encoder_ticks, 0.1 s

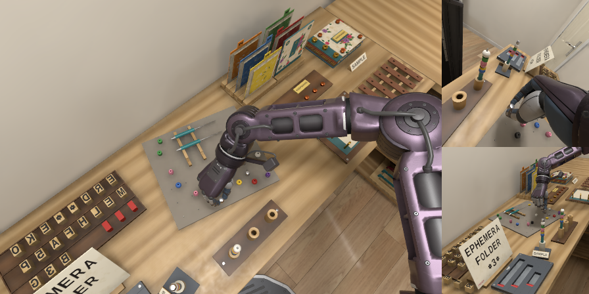R joints 102 27 -119 92 -37 55 114, 422 -9 104, -19 -7 -98, -32 95 0, 3, tips 12 28 105, 13 50 106, 5 37 58, -8 34 52, -18 33 47. Torso joints 623. Camera 269 70 737, 39 -18 -90, -37 -93 3
3203,2354,692,3095,1624,2674,3345,3,12,28,105,13,50,106,5,37,58,-8,34,52,-18,33,47,623

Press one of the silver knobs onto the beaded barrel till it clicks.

3264,2354,712,3202,1634,2690,3378,0,13,34,103,14,44,104,5,37,59,-8,34,52,-18,33,47,623
